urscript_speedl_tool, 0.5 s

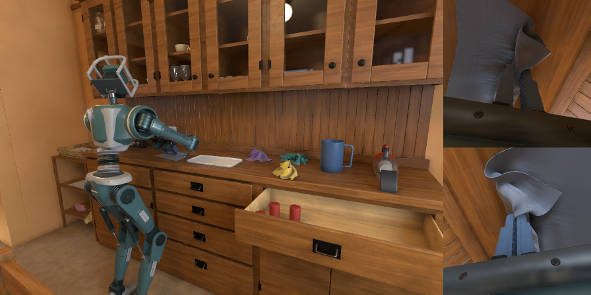R -342 373 1749, 36 75 55, -41 66 -63, 3. L -433 375 1812, 36 76 54, 42 -65 64, 10. Base. Camera 599, -1 20 98, 100 3 0

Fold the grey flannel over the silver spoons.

speedl(in_tool([0.000, 0.003, 0.012, -0.28, 0.00, 0.00]), a=5) # right
rq_move(243) # right
speedl(in_tool([0.000, -0.002, 0.012, 0.27, 0.00, 0.00]), a=5) # left
rq_move(236) # left
set_base([0.000, 0.000, 0.000])
